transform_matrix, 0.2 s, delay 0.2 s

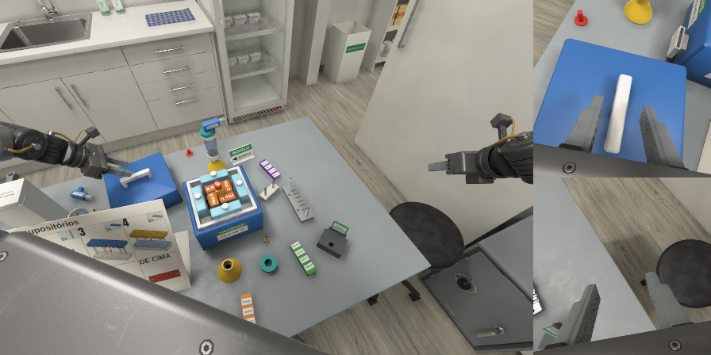R 646 -279 304, 54 20 -81, 35 -94 0, 50. L 456 636 159, 48 -40 -78, -64 -77 0, 40. Base. Head 19 52. Camera 121 25 771, 58 20 -79, 32 -95 0
right matrix: 0.763 0.349 0.544 0.646 0.282 -0.937 0.205 -0.279 0.581 -0.003 -0.814 0.304; gripper: 0.050
left matrix: 0.598 -0.642 0.480 0.456 -0.499 -0.767 -0.403 0.636 0.627 0.002 -0.779 0.159; gripper: 0.040
base: 0.000 0.000 0.000
head: 0.330 0.908

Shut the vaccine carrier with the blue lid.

right matrix: 0.763 0.349 0.544 0.647 0.282 -0.937 0.205 -0.279 0.581 -0.003 -0.814 0.304
left matrix: 0.598 -0.641 0.480 0.464 -0.499 -0.767 -0.402 0.629 0.627 0.001 -0.779 0.121; gripper: 0.030
